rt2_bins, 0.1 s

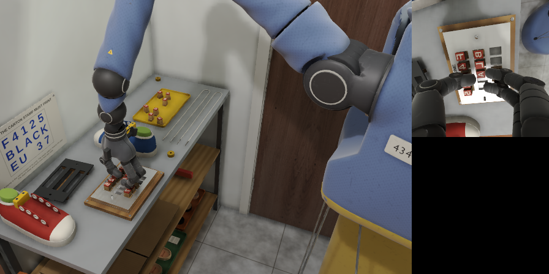R 344 -735 871, -2 -3 -100, -8 100 -3, 15, tips 0 -20 159, 15 18 160, -15 17 159. Base. Camera 856 -39 1670, -64 -47 -60, -61 80 2

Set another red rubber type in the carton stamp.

0 124 125 139 128 128 126 229 128 128 128 128 128 128 128 128 128 128 128 128
